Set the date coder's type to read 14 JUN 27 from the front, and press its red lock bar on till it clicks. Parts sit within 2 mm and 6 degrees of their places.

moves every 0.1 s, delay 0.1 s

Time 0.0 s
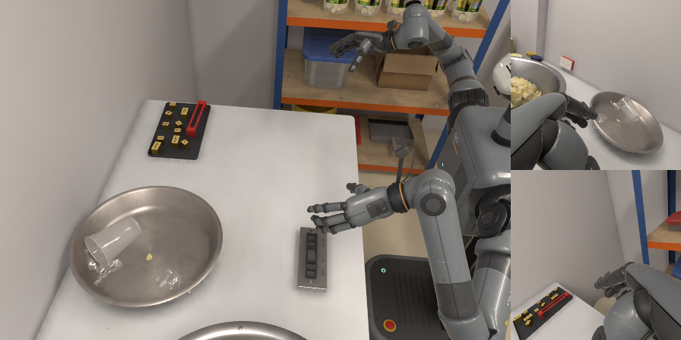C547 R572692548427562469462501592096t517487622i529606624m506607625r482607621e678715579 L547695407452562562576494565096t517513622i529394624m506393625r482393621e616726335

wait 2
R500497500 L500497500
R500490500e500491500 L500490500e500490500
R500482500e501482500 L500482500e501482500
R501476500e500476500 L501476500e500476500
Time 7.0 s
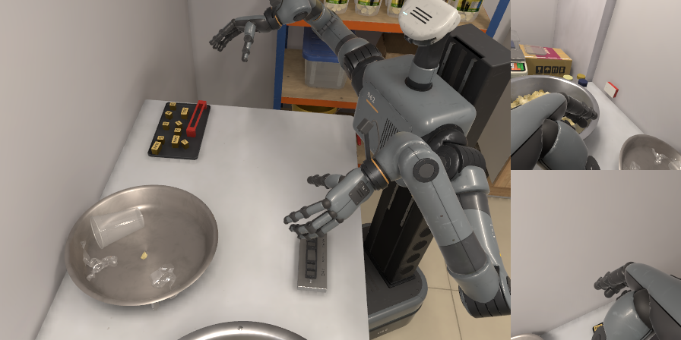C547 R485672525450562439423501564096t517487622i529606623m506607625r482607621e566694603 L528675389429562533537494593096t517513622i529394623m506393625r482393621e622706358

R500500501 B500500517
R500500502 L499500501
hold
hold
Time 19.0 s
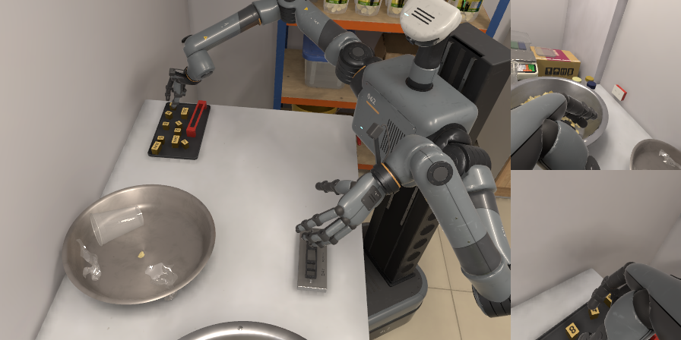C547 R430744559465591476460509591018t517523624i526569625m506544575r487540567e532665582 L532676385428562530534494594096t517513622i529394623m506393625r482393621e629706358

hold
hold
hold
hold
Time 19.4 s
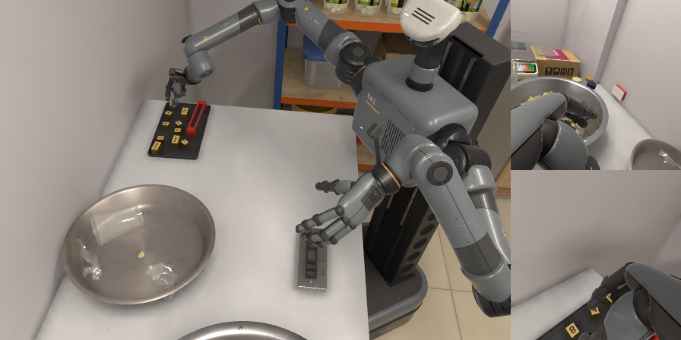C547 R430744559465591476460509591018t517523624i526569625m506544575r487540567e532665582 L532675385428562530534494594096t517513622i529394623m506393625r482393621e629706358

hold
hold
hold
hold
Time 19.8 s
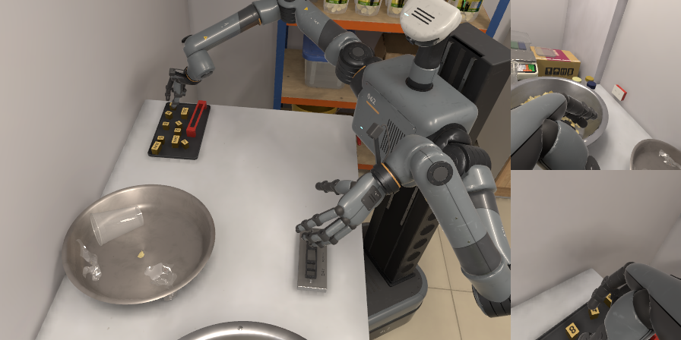C547 R430744559465591476460509591018t517523624i526569625m506544575r487540567e532665582 L532675385428562530534494594096t517513622i529394623m506393625r482393621e629706358

hold
hold
hold
hold
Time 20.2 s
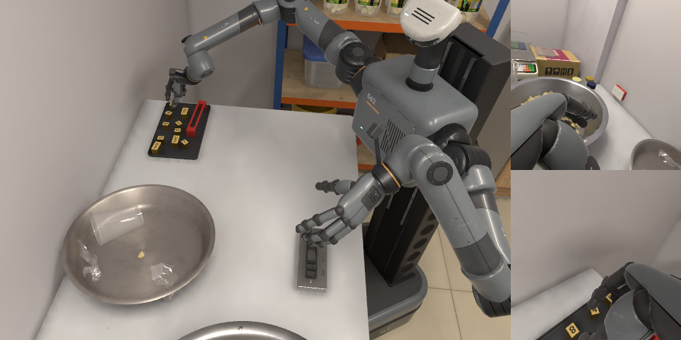C547 R430744559465591476460509591018t517523624i526569625m506544575r487540567e532665582 L532675385428562530534494594096t517513622i529394623m506393625r482393621e629706358

hold
hold
hold
hold
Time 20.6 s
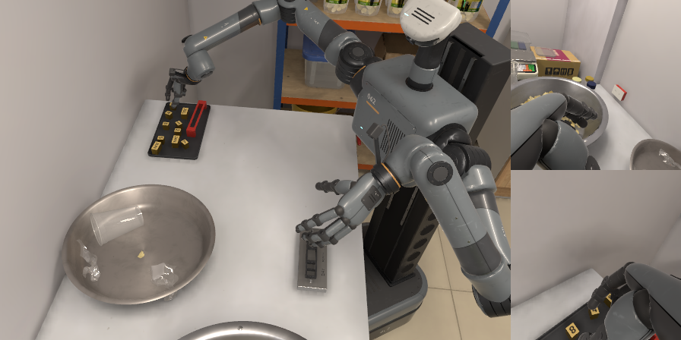C547 R430744559465591476460509591018t517523624i526569625m506544575r487540567e532665582 L532675385428562530534494594096t517513622i529394623m506393625r482393621e629706358

hold
hold
R502507499
R505515499
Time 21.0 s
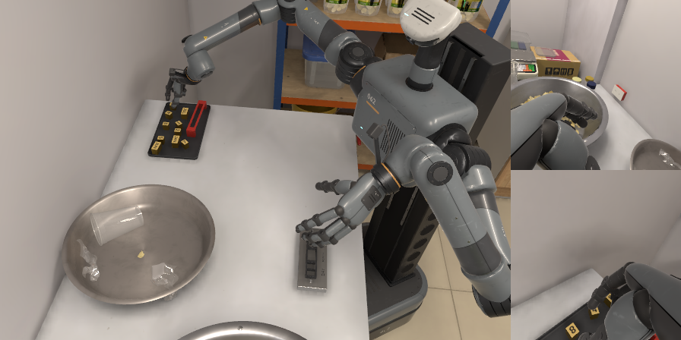C547 R430744559465591476460509591018t517523624i526569625m506544575r487540567e532665582 L532675385428562530534494594096t517513622i529394623m506393625r482393621e629706358

R507522498
R508526498500501500500
R509527497
R508525497
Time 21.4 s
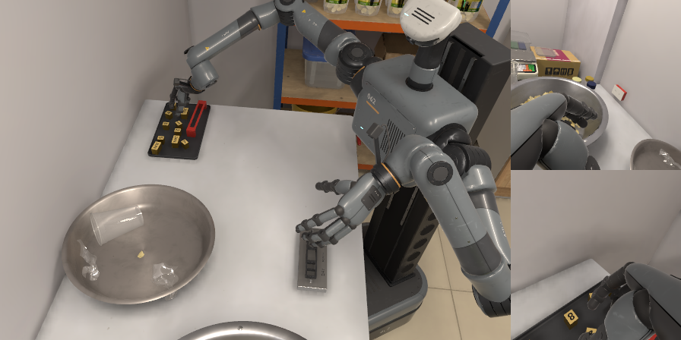C547 R433755558465591476461509592018t517523624i526569625m506544575r487540567e530668581 L532676385428562530534494594096t517513622i529394623m506393625r482393621e629706358

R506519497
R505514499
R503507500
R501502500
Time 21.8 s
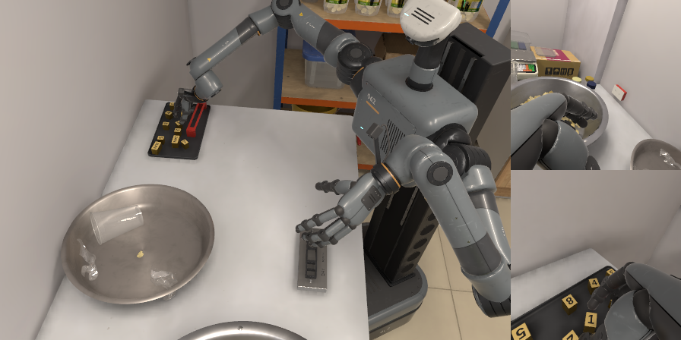C547 R435762557465591476461509592018t517523624i526569625m506544575r487540567e528669580 L532676385428562530534494594096t517513622i529394623m506393625r482393621e629706358

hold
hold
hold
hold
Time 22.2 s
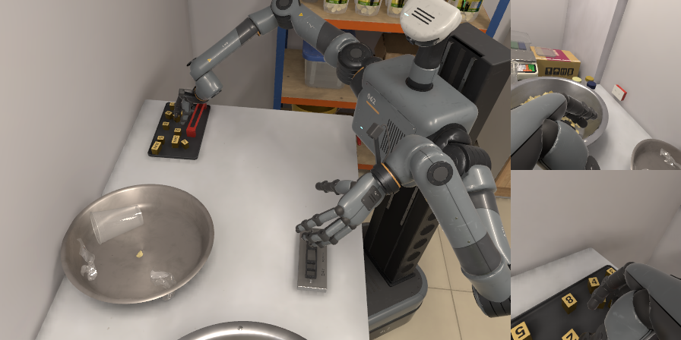C547 R435762557465591476461509592018t517523624i526569625m506544575r487540567e528669580 L532676385428562530534494594096t517513622i529394623m506393625r482393621e629706358

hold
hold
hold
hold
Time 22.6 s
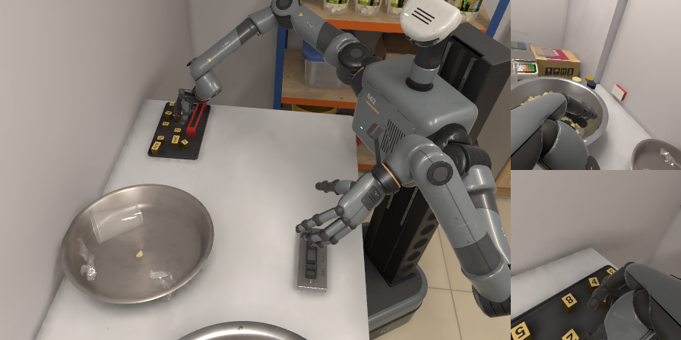C547 R435762557465591476461509592018t517523624i526569625m506544575r487540567e528669580 L532676385428562530534494594096t517513622i529394623m506393625r482393621e629706358

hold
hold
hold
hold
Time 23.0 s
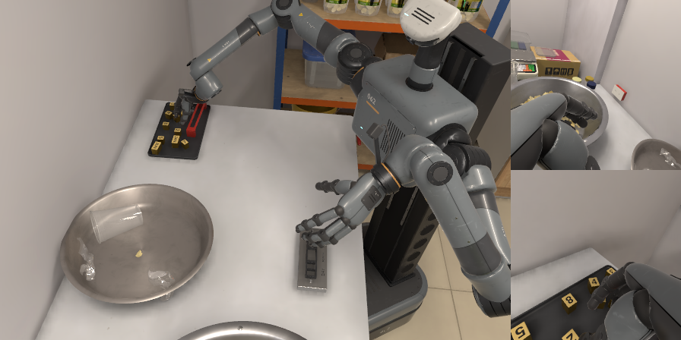C547 R435762557465591476461509592018t517523624i526569625m506544575r487540567e528669580 L532675385428562530534494594096t517513622i529394623m506393625r482393621e629706358

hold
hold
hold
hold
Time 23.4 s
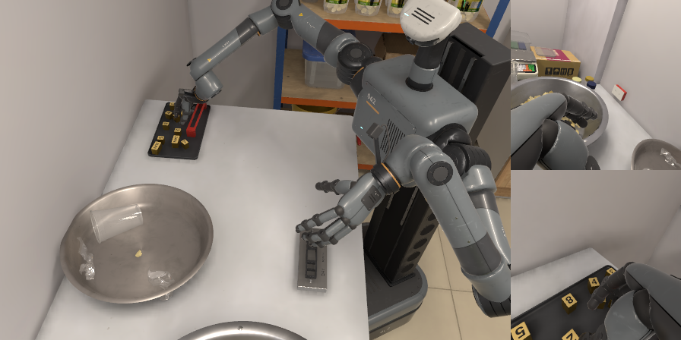C547 R435762557465591476461509592018t517523624i526569625m506544575r487540567e528669580 L532675385428562530534494594096t517513622i529394623m506393625r482393621e629706358

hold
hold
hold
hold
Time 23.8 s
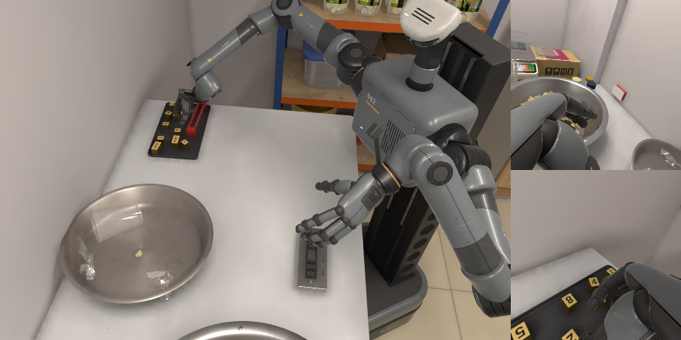C547 R435762557465591476461509592018t517523624i526569625m506544575r487540567e528669580 L532675385428562530534494594096t517513622i529394623m506393625r482393621e629706358

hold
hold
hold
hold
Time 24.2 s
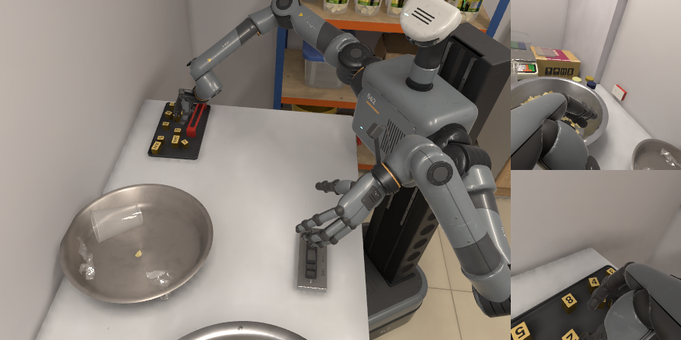C547 R435762557465591476461509592018t517523624i526569625m506544575r487540567e528669580 L532675385428562530534494594096t517513622i529394623m506393625r482393621e629706358

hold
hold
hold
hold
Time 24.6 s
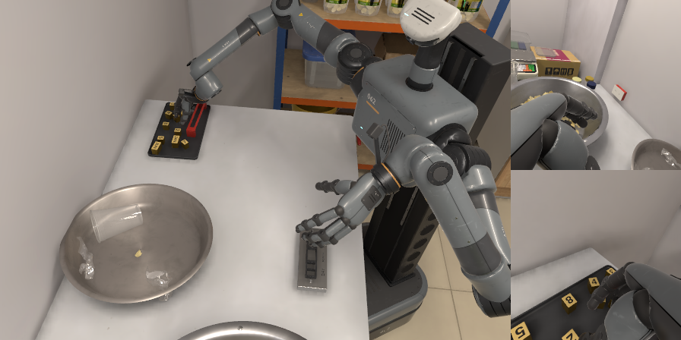C547 R435762557465591476461509592018t517523624i526569625m506544575r487540567e528669580 L532675385428562530534494594096t517513622i529394623m506393625r482393621e629706358

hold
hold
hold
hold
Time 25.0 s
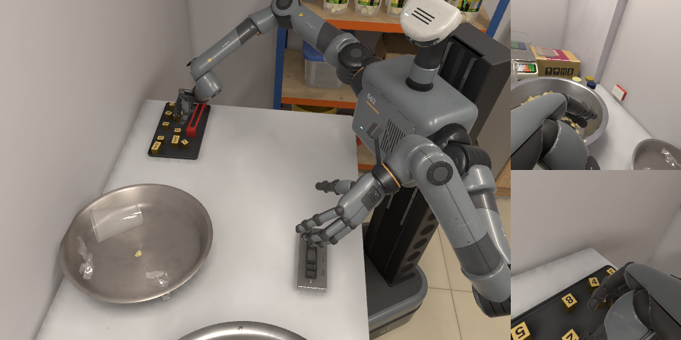C547 R435762557465591476461509592018t517523624i526569625m506544575r487540567e528669580 L532675385428562530534494594096t517513622i529394623m506393625r482393621e629706358

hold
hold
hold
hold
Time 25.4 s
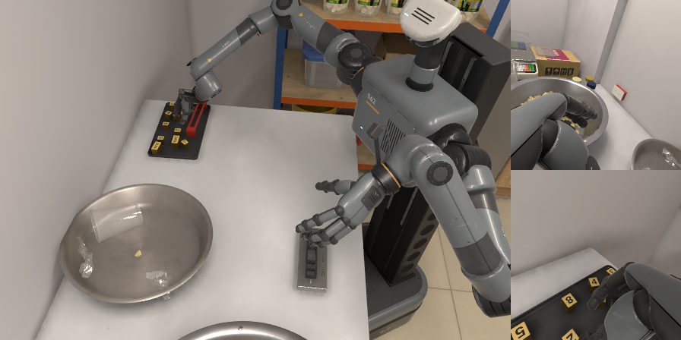C547 R435762557465591476461509592018t517523624i526569625m506544575r487540567e528669580 L532676385428562530534494594096t517513622i529394623m506393625r482393621e629706358

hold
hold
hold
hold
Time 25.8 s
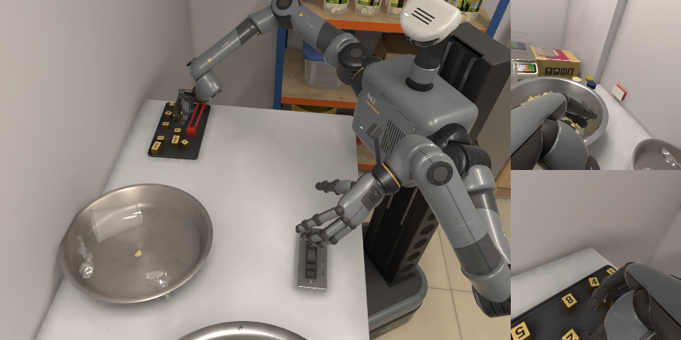C547 R435762557465591476461509592018t517523624i526569625m506544575r487540567e528669580 L532675385428562530534494594096t517513622i529394623m506393625r482393621e629706358

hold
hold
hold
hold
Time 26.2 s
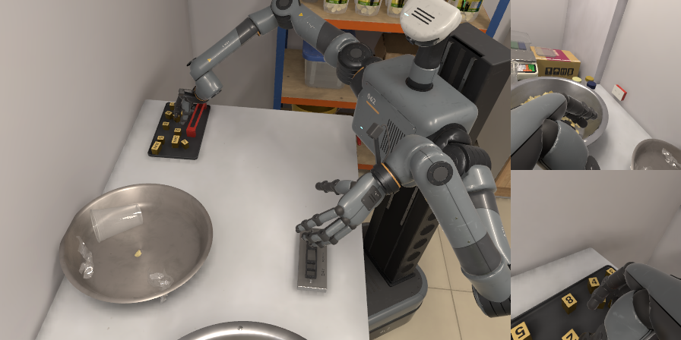C547 R435762557465591476461509592018t517523624i526569625m506544575r487540567e528669580 L532675385428562530534494594096t517513622i529394623m506393625r482393621e629706358

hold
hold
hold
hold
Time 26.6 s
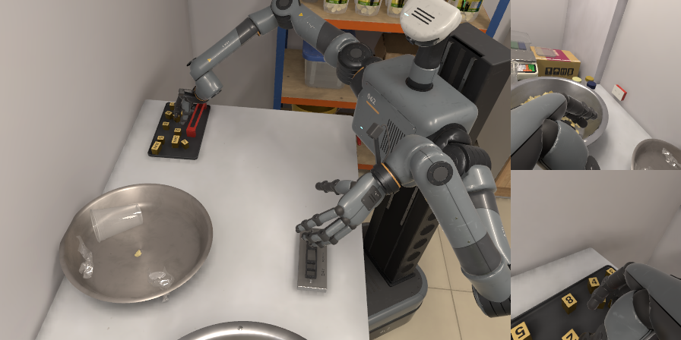C547 R435762557465591476461509592018t517523624i526569625m506544575r487540567e528669580 L532675385428562530534494594096t517513622i529394623m506393625r482393621e629706358

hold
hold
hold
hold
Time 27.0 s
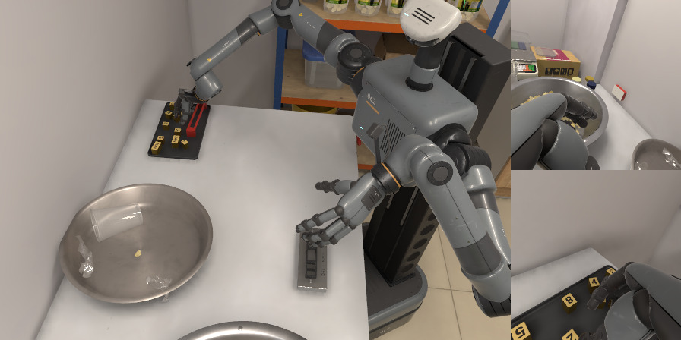C547 R435762557465591476461509592018t517523624i526569625m506544575r487540567e528669580 L532675385428562530534494594096t517513622i529394623m506393625r482393621e629706358

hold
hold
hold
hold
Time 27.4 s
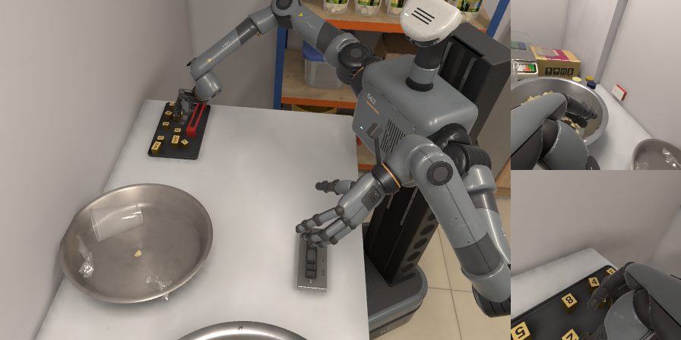C547 R435762557465591476461509592018t517523624i526569625m506544575r487540567e528669580 L532675385428562530534494594096t517513622i529394623m506393625r482393621e629706358

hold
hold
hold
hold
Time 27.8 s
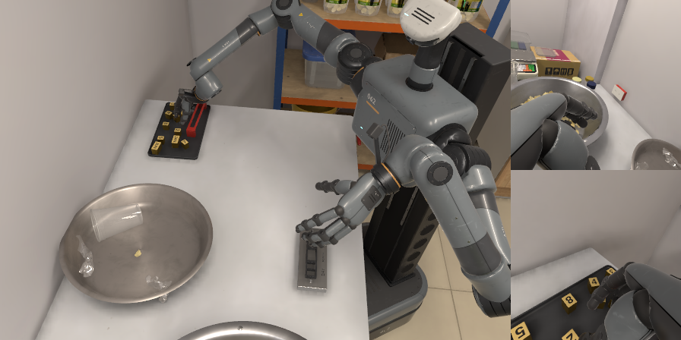C547 R435762557465591476461509592018t517523624i526569625m506544575r487540567e528669580 L532675385428562530534494594096t517513622i529394623m506393625r482393621e629706358

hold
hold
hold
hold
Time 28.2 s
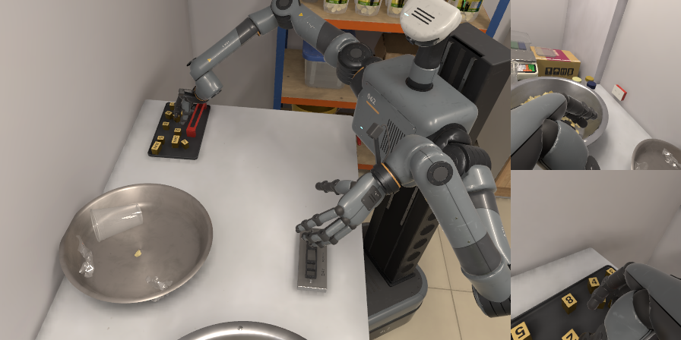C547 R435762557465591476461509592018t517523624i526569625m506544575r487540567e528669580 L532675385428562530534494594096t517513622i529394623m506393625r482393621e629706358

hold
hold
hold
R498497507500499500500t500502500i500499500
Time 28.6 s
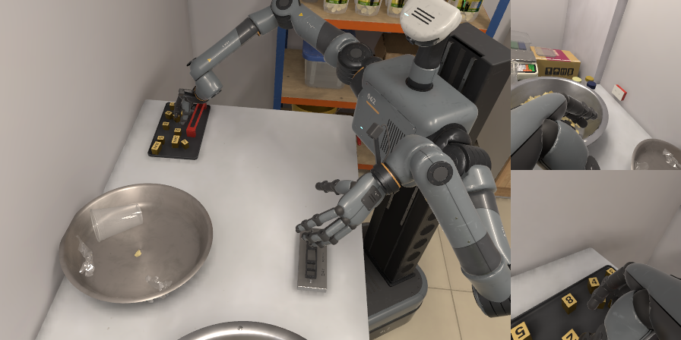C547 R435762557465591476461509592018t517523624i526569625m506544575r487540567e528669580 L532675385428562530534494594096t517513622i529394623m506393625r482393621e629706358

R496495514500498500500t500505499i500496499m500500499r500500499
R495496520500497500500t500501500i500499500
R494499522500496500500
R495502519500497500500
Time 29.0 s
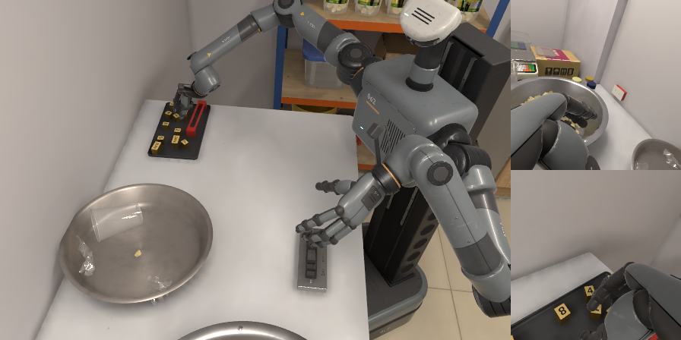C547 R433760564466591475458509590014t517525623i525567625m506544575r487540567e530669582 L532675385428562530534494594096t517513622i529394623m506393625r482393621e629706358

R496504514500498500500
R498503507
hold
hold
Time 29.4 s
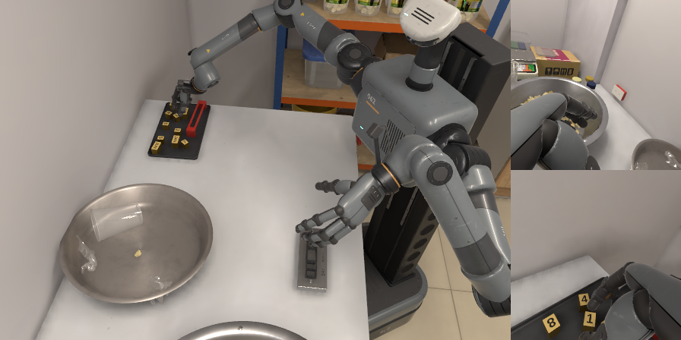C547 R432762568467591474456509589015t517524624i525568625m506544575r487540566e531670582 L532676385428562530534494594096t517513622i529394623m506393625r482393621e629706358

hold
hold
hold
R500500499
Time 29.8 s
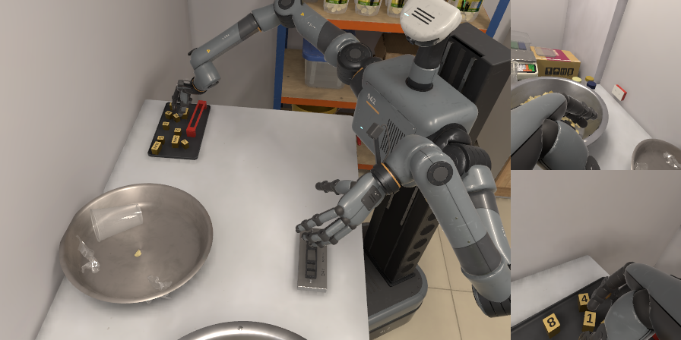C547 R432762568467591474456509589015t517524624i525568625m506544575r487540566e531670582 L532675385428562530534494594096t517513622i529394623m506393625r482393621e629706358

hold
hold
hold
hold
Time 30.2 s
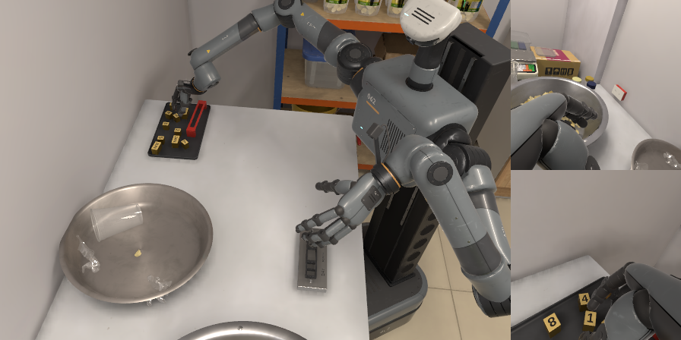C547 R432762568467591474456509589015t517524624i525568625m506544575r487540566e530670582 L532675385428562530534494594096t517513622i529394623m506393625r482393621e629706358

hold
hold
R500500500
hold
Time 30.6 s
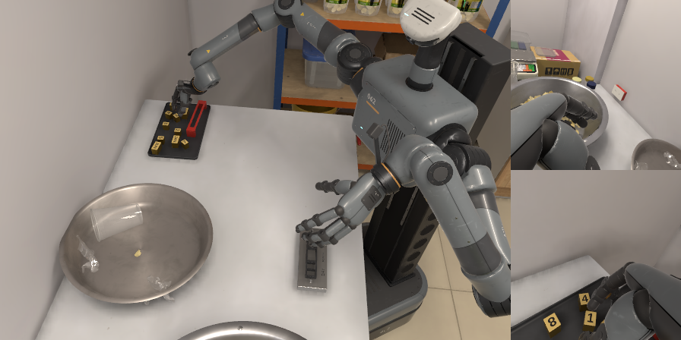C547 R432762568467591474456509589015t517524624i525568625m506544575r487540566e530670582 L532675385428562530534494594096t517513622i529394623m506393625r482393621e629706358

hold
hold
hold
R500500500
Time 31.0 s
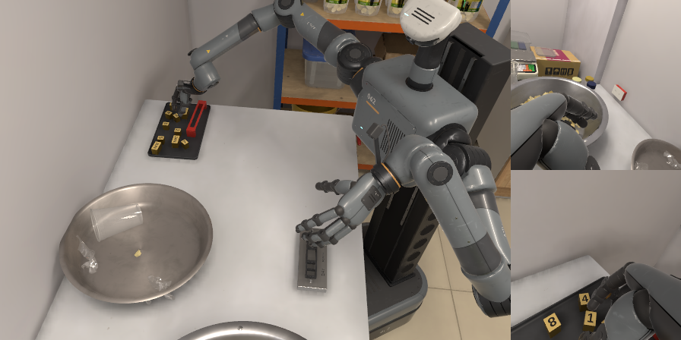C547 R432762568467591474456509589015t517524624i525568625m506544575r487540566e530670582 L532675385428562530534494594096t517513622i529394623m506393625r482393621e629706358

hold
hold
hold
hold
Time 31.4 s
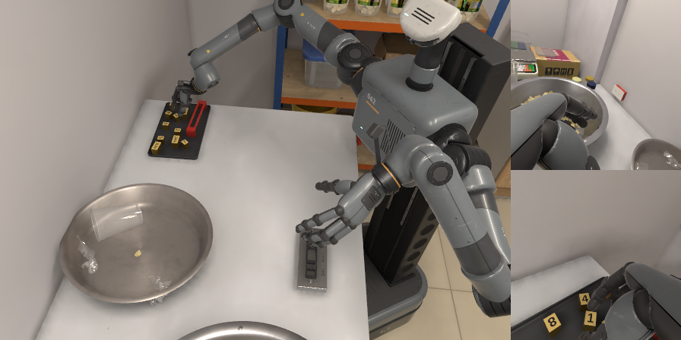C547 R432762568467591474456509589015t517524624i525568625m506544575r487540566e530670582 L532675385428562530534494594096t517513622i529394623m506393625r482393621e629706358

hold
hold
hold
hold
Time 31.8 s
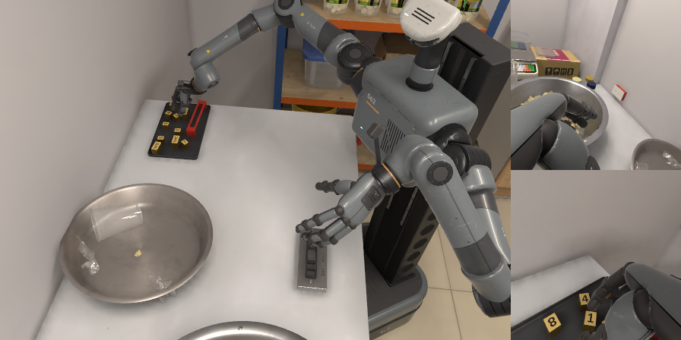C547 R432762568467591474456509589015t517524624i525568625m506544575r487540566e530670582 L532675385428562530534494594096t517513622i529394623m506393625r482393621e629706358

hold
hold
hold
hold
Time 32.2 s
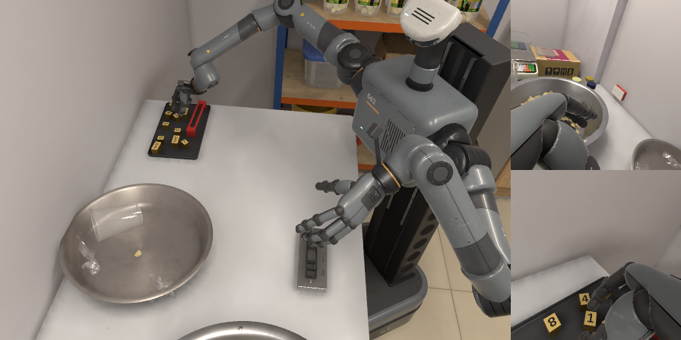C547 R432762568467591474456509589015t517524624i525568625m506544575r487540566e530670582 L532675385428562530534494594096t517513622i529394623m506393625r482393621e629706358

hold
hold
hold
hold
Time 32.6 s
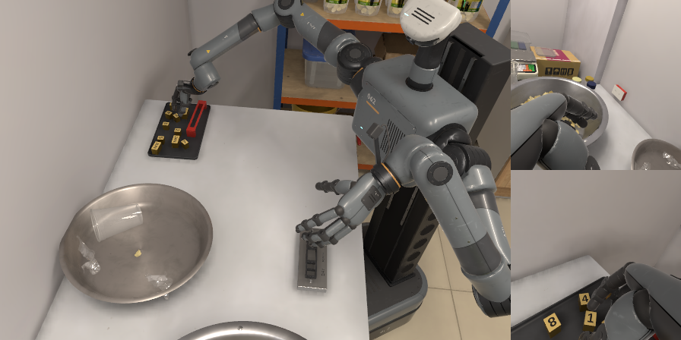C547 R432762568467591474456509589015t517524624i525568625m506544575r487540566e530670582 L532675385428562530534494594096t517513622i529394623m506393625r482393621e629706358

hold
hold
hold
hold
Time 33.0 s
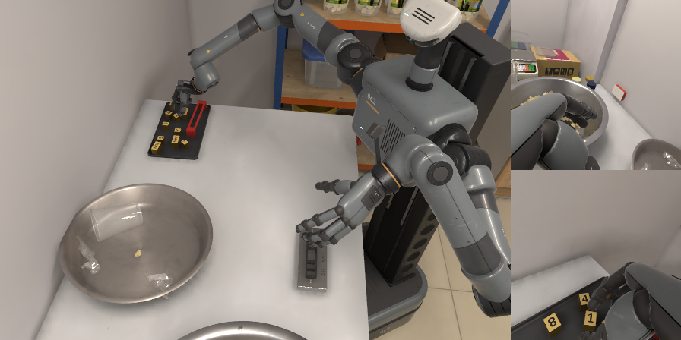C547 R432762568467591474456509589015t517524624i525568625m506544575r487540566e530670582 L532675385428562530534494594096t517513622i529394623m506393625r482393621e629706358

hold
hold
hold
hold
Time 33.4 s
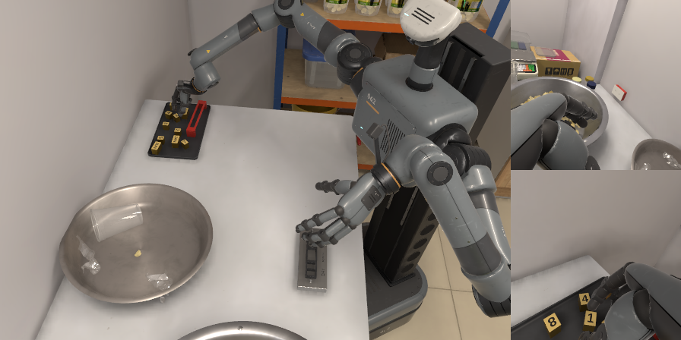C547 R432762568467591474456509589015t517524624i525568625m506544575r487540566e530670582 L532675385428562530534494594096t517513622i529394623m506393625r482393621e629706358

hold
R499500501501500498500
R497500503503500496500
R495500503505501494500e490500491
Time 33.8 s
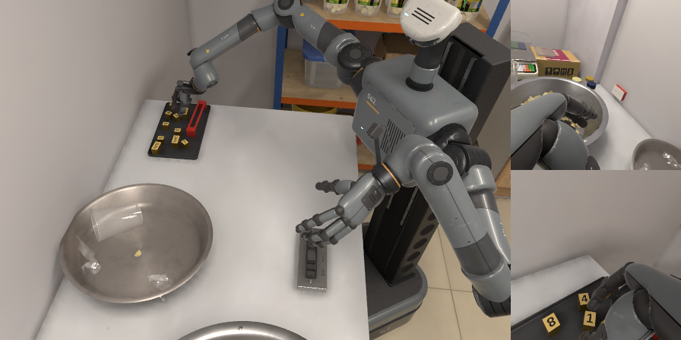C547 R432762569469592476456508589015t517524624i525568625m506544575r487540566e529670581 L532675385428562530534494594096t517513622i529394623m506393625r482393621e629706358

R495501504506502493500
R495501504506501493500
R496503504505501494500
R497505502504501496500
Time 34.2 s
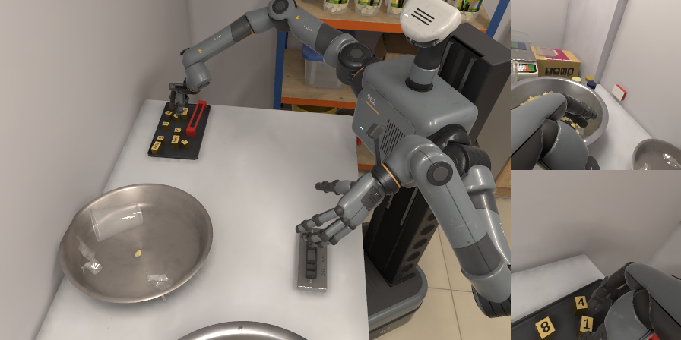C547 R430763571478596484458505591015t517524624i525568625m506544575r487540566e525671577 L532676385428562530534494594096t517513622i529394623m506393625r482393621e629706358

R499508501503501497500
R500511501
R500512501
R500512501
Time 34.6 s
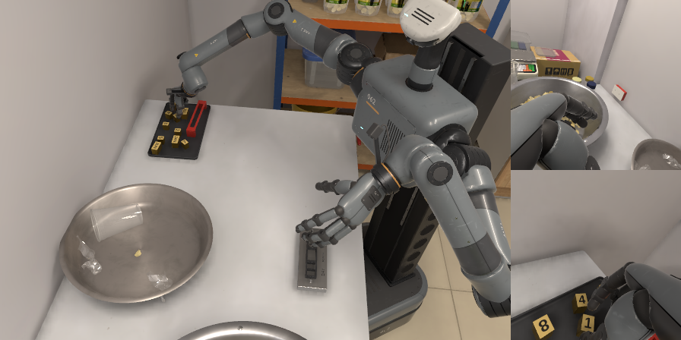C547 R430767571481597487459504591015t517524624i525568625m506544575r487540566e522674575 L532676385428562530534494594096t517513622i529394623m506393625r482393621e629706358

R500511500
hold
R500502500
hold
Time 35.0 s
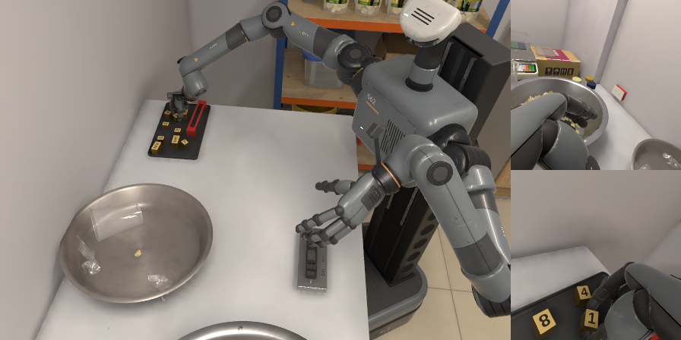C547 R430770571481597487459504591015t517524624i525568625m506544575r487540566e521675574 L532676385428562530534494594096t517513622i529394623m506393625r482393621e629706358

Rt500505500i500496500
hold
Ri500495500
Rt500505500i500499500
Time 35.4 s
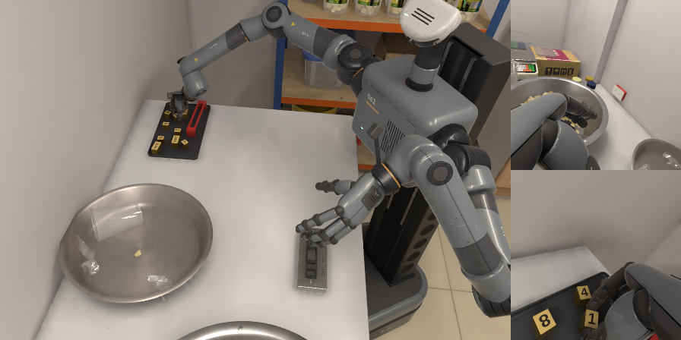C547 R429770571481597487459504591010t517528624i525565625m506544575r487540566e521675574 L532676385428562530534494594096t517513622i529394623m506393625r482393621e629706358

Ri500501500
Rt500503499i500495499
Rt501510497i499487496m500500498r500500498
Rt501517494i498479493m500500497r500500497
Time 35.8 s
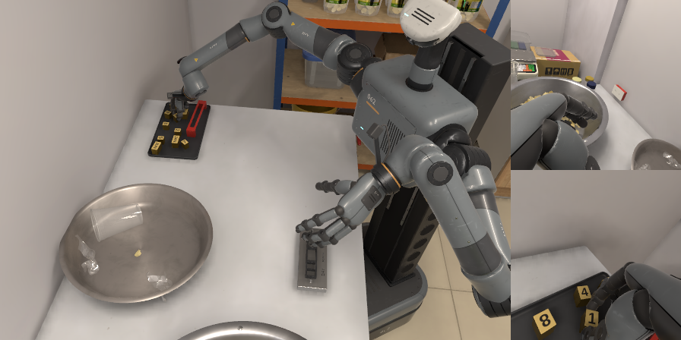C547 R430770571481597487459504591007t517530624i525564625m506544574r487540566e521675574 L532676385428562530534494594096t517513622i529394623m506393625r482393621e629706358

Rt502519493i498480492m500500497
Rt503520493i498480492m500500497r500500497
Rm500500497r500500497
Rt506519494m500500497
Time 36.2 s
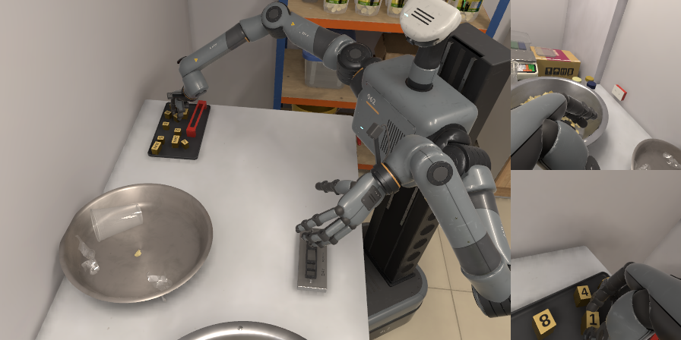C547 R429770571481597487459504591005t514531623i525562625m506544570r487540562e521675574 L532675385428562530534494594096t517513622i529394623m506393625r482393621e629706358

Rm500500497r500500497
hold
Rm500500497r500501497
R500499500
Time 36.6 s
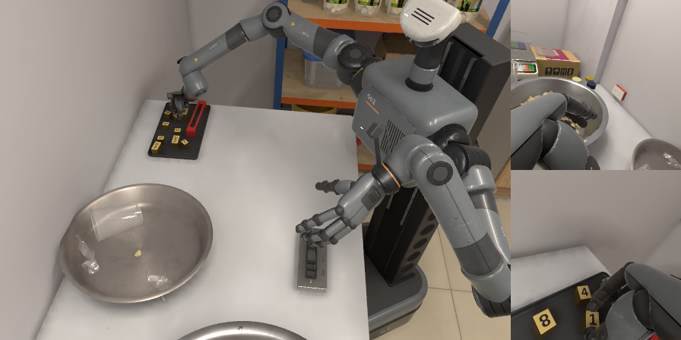C547 R429770571481597487459504591006t515531623i525562625m506544567r487541559e521675574 L532675385428562530534494594096t517513622i529394623m506393625r482393621e629706358

hold
Rm500501498r500501499
hold
hold
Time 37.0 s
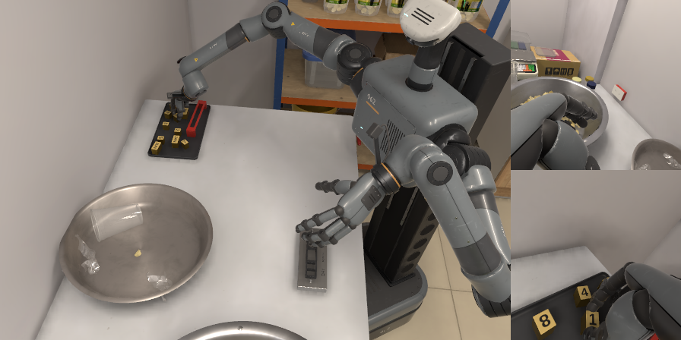C547 R429770571481597487459504591006t515531623i525562625m506545564r487542557e521675574 L532675385428562530534494594096t517513622i529394623m506393625r482393621e629706358

R500489500
R501478499
R503468496
R507465490500499500500
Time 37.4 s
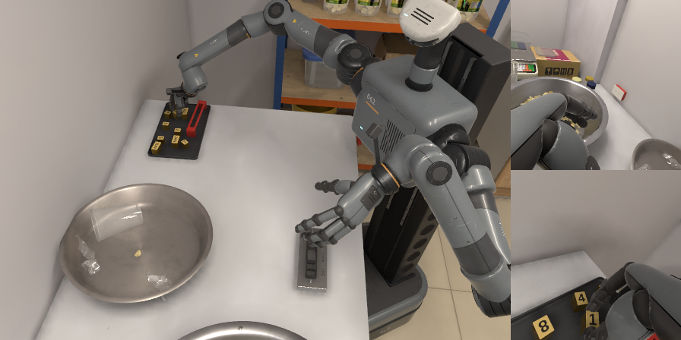C547 R430762570481597487459504591006t515531623i525562625m506545564r487542557e524671576 L532676385428562530534494594096t517513622i529394623m506393625r482393621e629706358

R516474477500497500500t506520493m500500499r500501499
R525486463500495501500
R530494456500494501500
R531498454500494501500
